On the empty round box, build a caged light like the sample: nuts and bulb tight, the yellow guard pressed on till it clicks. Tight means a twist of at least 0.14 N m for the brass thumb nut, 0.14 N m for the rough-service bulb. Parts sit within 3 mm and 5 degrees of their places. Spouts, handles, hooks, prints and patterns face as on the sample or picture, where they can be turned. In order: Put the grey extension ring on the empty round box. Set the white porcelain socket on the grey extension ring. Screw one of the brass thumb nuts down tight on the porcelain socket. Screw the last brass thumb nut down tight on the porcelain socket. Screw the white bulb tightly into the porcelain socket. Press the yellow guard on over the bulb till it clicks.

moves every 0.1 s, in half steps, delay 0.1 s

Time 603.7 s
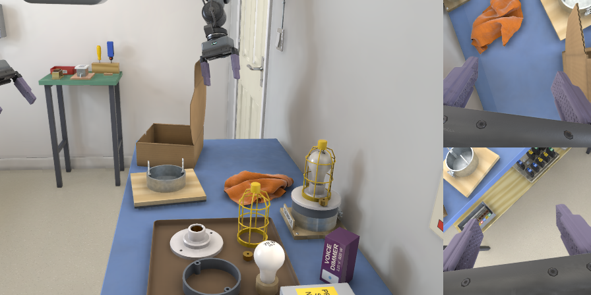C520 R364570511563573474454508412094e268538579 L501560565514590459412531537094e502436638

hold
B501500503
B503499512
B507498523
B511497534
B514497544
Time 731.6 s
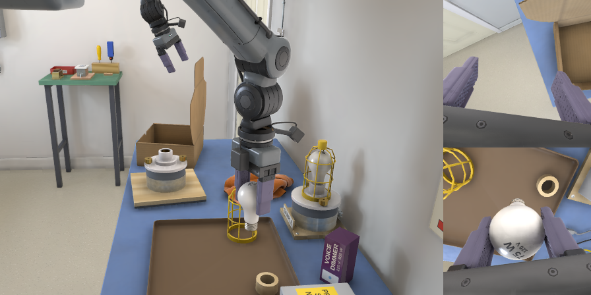C520 R515594432501600500564499423059e477476390 L460560636542590513461531413094e387436639

R448484591500440502500
R446484591500440500500
R446484591500440500500
R447484589500440500500e529488561
R447484589500440502500e531484567
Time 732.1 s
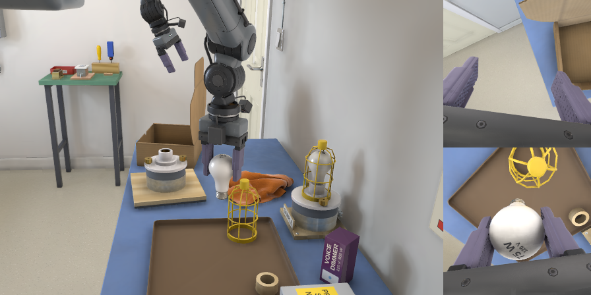C520 R500589457500600500596499472059e485474403 L460560636542590513461531413094e387436639

R447484589500440502500
R446484591500440500500
R448484591500440500500
R447484589500440502500
R447484589500440502500
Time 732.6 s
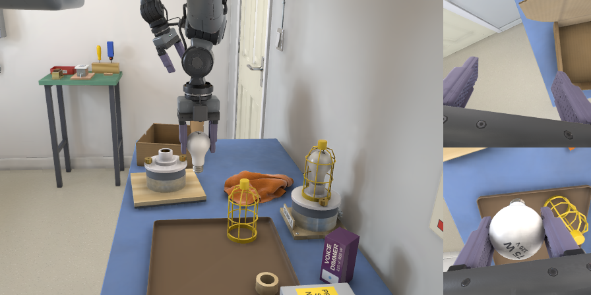C520 R485585482500600499595500530059e491472426 L460560636542590513461531413094e387436639

R448484591500440500500
R446484591502438500500
R445484589502438500500
R447484589500440500500
R449484588500442500500
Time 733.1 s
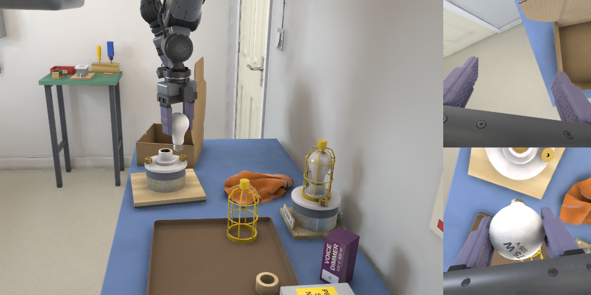C520 R470580508500600500562500579059e491470453 L460560636542590513461531413094e387436639

R455490577500446500500
R471510547500466500500
R491528516500486500500
R500524500
hold
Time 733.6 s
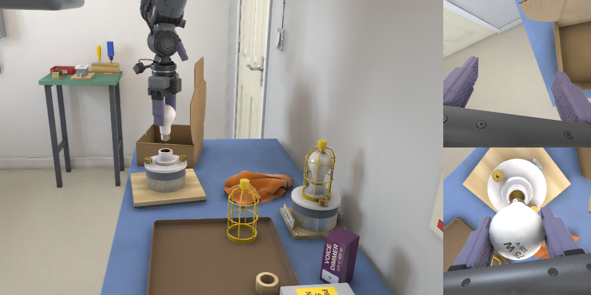C520 R462582521500600500532500595059e487471466 L460560636542590513461531413094e387436639

hold
R500500500500500500500
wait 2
R498500500500498502500
R498502500
R500506500
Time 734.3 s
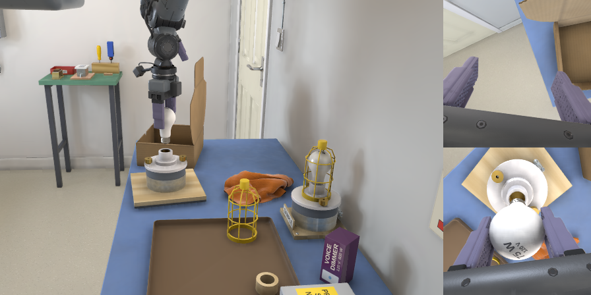C520 R462583521499600500531500595059e487472466 L460560636542590513461531413094e387436639

R500508500
R500508500
R500510500
R500512500
R500510500
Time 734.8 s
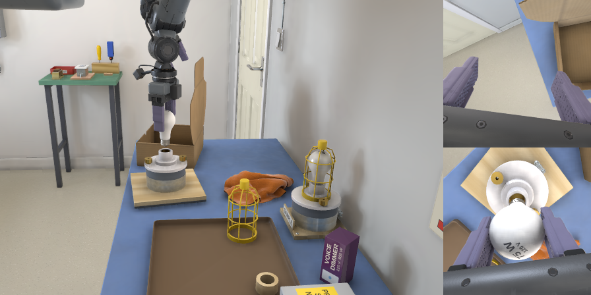C520 R462585521499600500531500595059e487473467 L460560636542590513461531413094e387436639

R500510500e500512498
R500510500e500524492
R500510500e500524492
R500510500
R500510500
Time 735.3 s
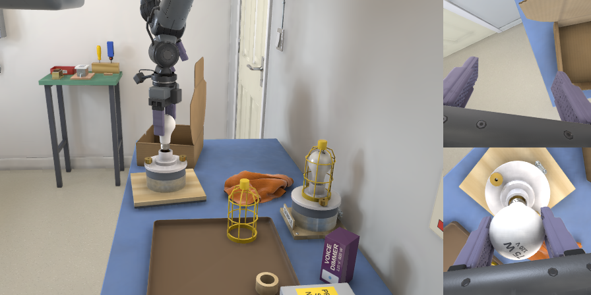C520 R462588521499600500531500595059e487478465 L460560636542590513461531413094e387436639

R500510500
R500510500
R500512500
R500512500
R500510500
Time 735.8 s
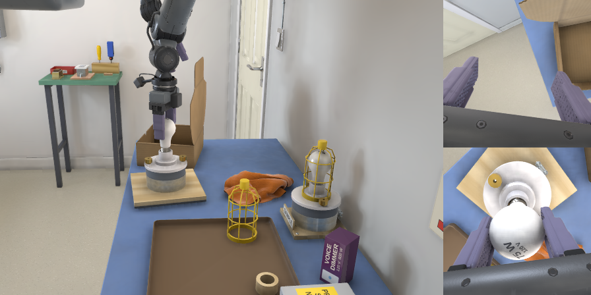C520 R462592521499600500531500595059e486480466 L460560636542590513461531413094e387436639

R500500500
hold
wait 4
R500500500500546500500
R500500500500592500500
R500500500500606500500
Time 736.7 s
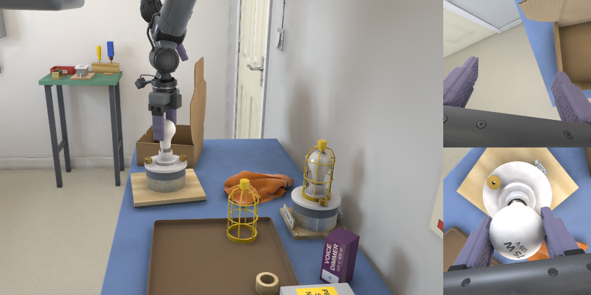C520 R462592521499600500554500584059e487483464 L460560636542590513461531413094e387436639

R500500500500608500500
R500500500500608500500
R498500500500608500500
R498500500500608500500
R498500500500608500500e498512492
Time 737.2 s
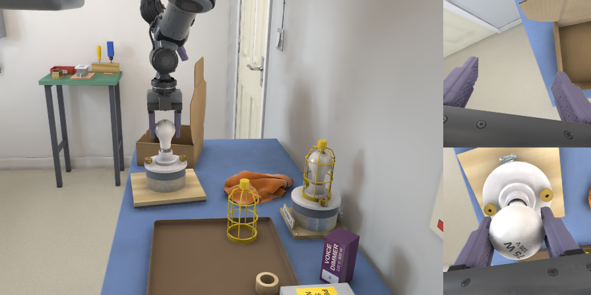C520 R462592521500600500600500497059e485494458 L460560636542590513461531413094e387436639

R498500500500606502500e499504496
R498500500500606502500e500500500
R498500500500608500500e500500500
R498500500500608500500e500498502
R498500500500608500500e500502500
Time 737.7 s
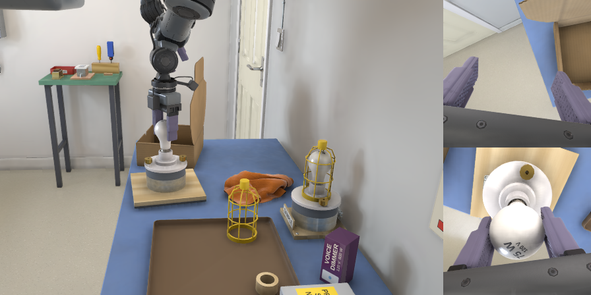C520 R462592521500600500549500413059e485494458 L460560636542590513461531413094e387436639

R498500500500606502500e500502500
R498500500500608502500e500496502
R498500500500608500500e498500502
R498500500500608500500e498502502
R498500500500608502500e500504498
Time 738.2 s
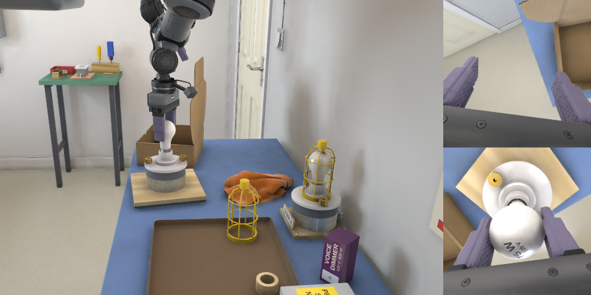C520 R462592521500600500450500414059e485494458 L460560636542590513461531413094e387436639

R498500500500606502500e500498502
R498500500500608500500e498504500
R500500500498608502500e498500502
R500500500500608502500e500500500
R500500500500608500500e500498502
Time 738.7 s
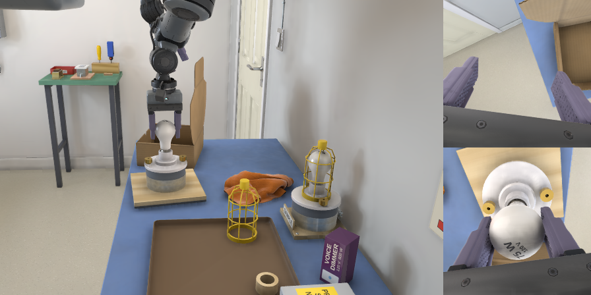C520 R462592521500600500400500499059e485494458 L460560636542590513461531413094e387436639

R500500500500608502500
R500500500500606502500e494526489
R500500500498600502509
R500500500500568502500
R500500500500524500500
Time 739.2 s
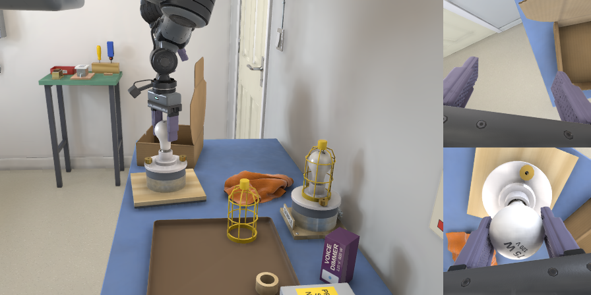C520 R462592521500600500443500582059e484500456 L460560636542590513461531413094e387436639

R500500500500464500500
R500500500500416500500e508474509
R500500500500396500500
R500500500500394500500e508466517
R500500500500394500500
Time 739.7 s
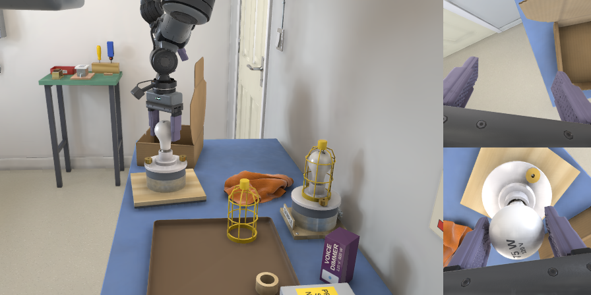C520 R462592521500600500408500538068e485493459 L460560636542590513461531413094e387436639

R500500500500392500500e506462519
R500500500500392500500
R500500500500394500500
R500500500500394500500e502460520
R500498500500392500500e501474514
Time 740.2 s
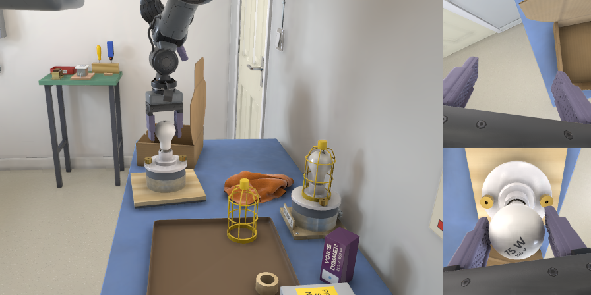C520 R462592521500600500420500440068e486483464 L460560636542590513461531413094e387436639

R500498500500392500500e501492504
R500500498500394500500e502498498
R500500500502394500500e500504498
R500500502500394500500e500498500
R500500500500392500500e500500500
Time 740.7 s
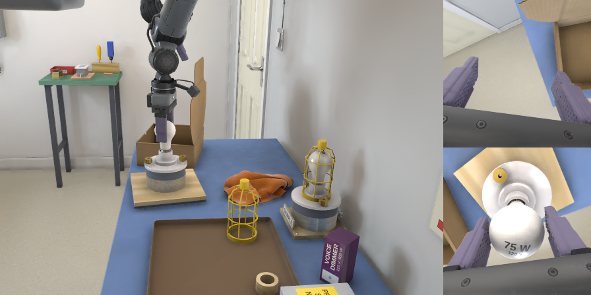C520 R462592521500600500510500400068e486482465 L460560636542590513461531413094e387436639

R500500500500392500500e500494502
R500500500500394500500e500500500
R500500502500394500500e500500500
R500500498500394500500e501502496
R500500500502392500500e501502496
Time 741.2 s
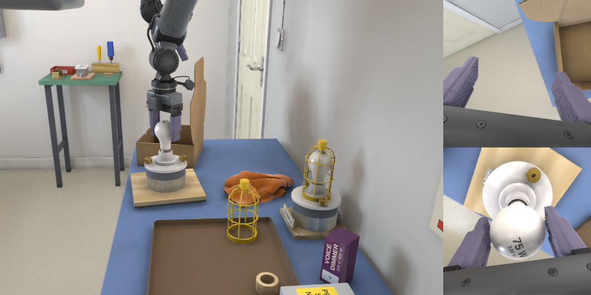C520 R462592521500600500590500457068e486482465 L460560636542590513461531413094e387436639

R500500500500392500500e500500500
R500500500500394500500e500496502
R500500500500394500500e500500500
R500500500500392500500e500498500
R498500500500392500500e500498500
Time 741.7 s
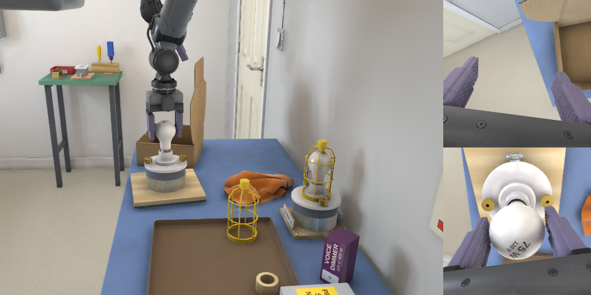C520 R462592521500600500583500556068e486482465 L460560636542590513461531413094e387436639

R500500500500400500489e500500500
R500500500500434500500
R500500500500470500500
R500500500500490500500
hold
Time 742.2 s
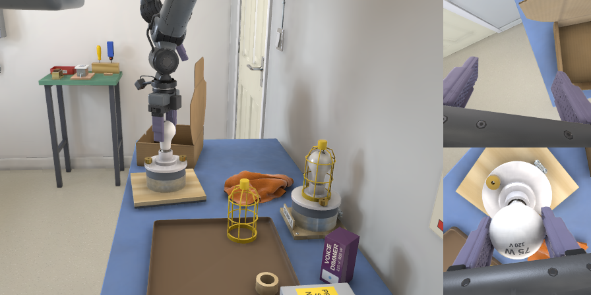C520 R462592521500600500534500594059e486481466 L460560636542590513461531413094e387436639

hold
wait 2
R498500500500544500500
R498502500500590500500
R498502500500606502500
R498502500500608502500
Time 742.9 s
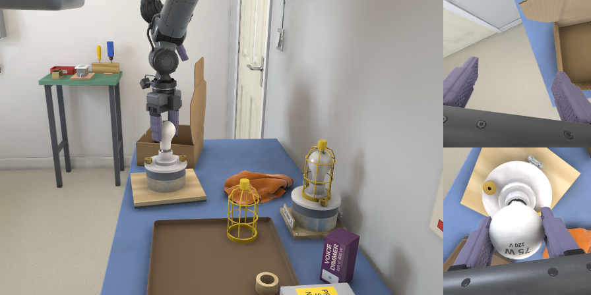C520 R462592521500600500571500571059e486486462 L460560636542590513461531413094e387436639

R500502500500608500500
R500502500500608500500
R500502500500608502500
R498502500500608502500e496516493
R498502500500608500500e500502500
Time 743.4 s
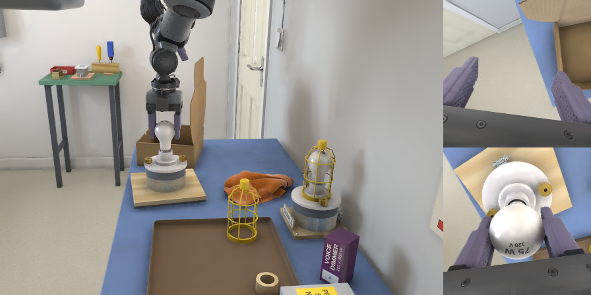C520 R462592521500600500597500475059e485495458 L460560636542590513461531413094e387436639

R498502500500608502500e500500502
R498502500500608502500e500504498
R498502500498606500500e498502500
R498502500500606502500e500496502
R498502500500608502500e500502498
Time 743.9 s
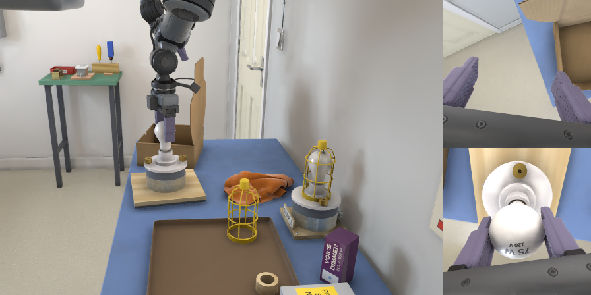C520 R462593521500600500529500404059e485494458 L460559636542590513461531413094e387436639

R498502500500608500500e500504498
R500502500500608500500e500504498
R498502500500606502500e500498502
R498502500500606502500e498504500
R498502500498608500500e498502502
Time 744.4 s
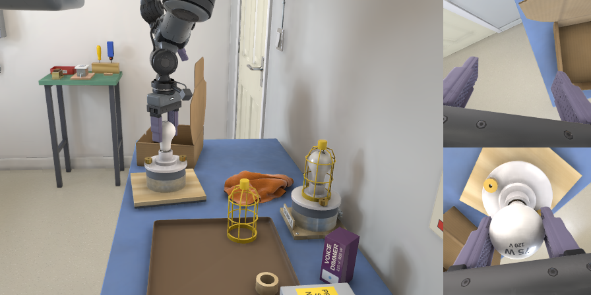C520 R462593521500600501433500426059e485495458 L460560636542590513461531413094e387436639

R498502500498608500500e498502502
R498502500500608502500e500500500
R498502500500608502500e499504496
R498502500498606502500e500502500
R498502500500606502500
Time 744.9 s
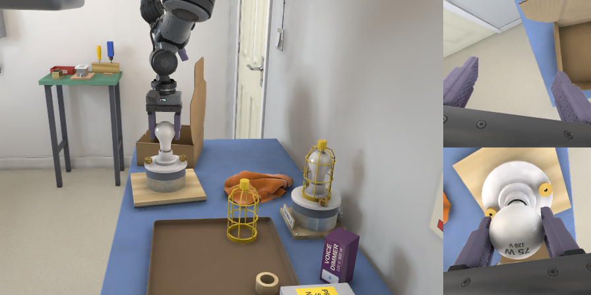C520 R462593521500600500402500520059e485495458 L460560636542590513461531413094e387436639

R498502500500608502500e493526487
R498502500500602502509
R498500500500568502500
R498500500500524502500e500502498
R498500500500464502500e511466512
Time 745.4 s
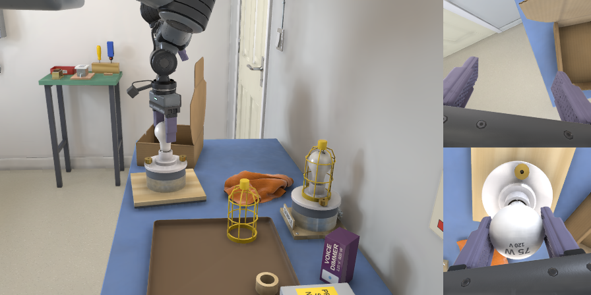C520 R462593521500600500447500585059e483500456 L460560636542590513461531413094e387436639

R498500500500414502500
R502500500502396500500e512458516
R500500500502394500500
R502498500500394500500e504474511
R500500500500392500500
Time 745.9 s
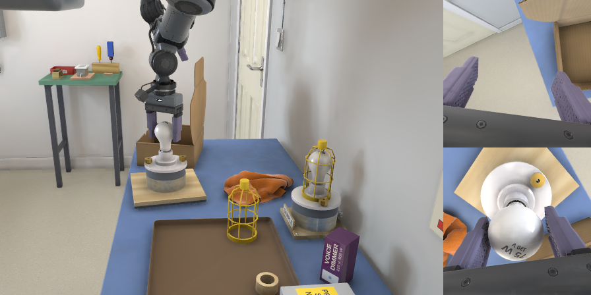C520 R462593521500600500402500518068e486490461 L460560636542590513461531413094e387436638

R500500500500392500500
R500500500500394500500e503460522
R502500502500394500500e502466518
R502500500500392500500e500494502
R500500500500392500500e500504498
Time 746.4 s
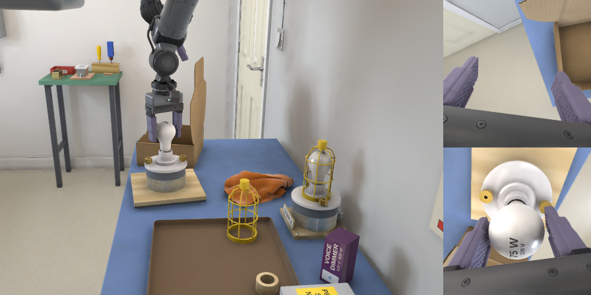C520 R462593521499600500434500425068e486483465 L460560636542590513461531413094e387436639

R500500500502394500500e500500500
R500500500502394500500e500496502
R500500498500394500500e500496502
R500500500500392500500e500500500
R500500502502392500500e501506494
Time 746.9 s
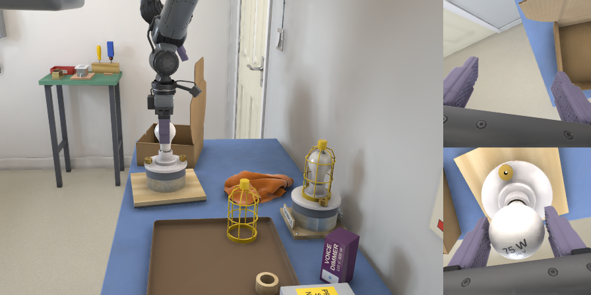C520 R462593521499600500530500405068e486483465 L460560636542590513461531413094e387436639

R500500500502394500500e500500500
R500500500500394500500e500502500
R500498500500392500500e500500500
R500500500500392500500e500498500
R500500500502392500500e500498500
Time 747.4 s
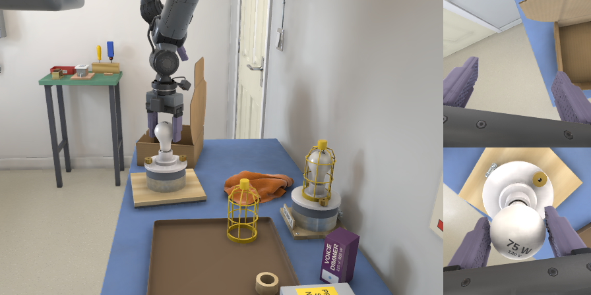C520 R462593521499600500597501477068e486483465 L460560636542590513461531413094e387436639

R500500500502392500500e500500500
R500500500500394500500e501502496
R500500500500394500500e500506498
R500500500500392500500e500496502
R500500500502400500489e500500500
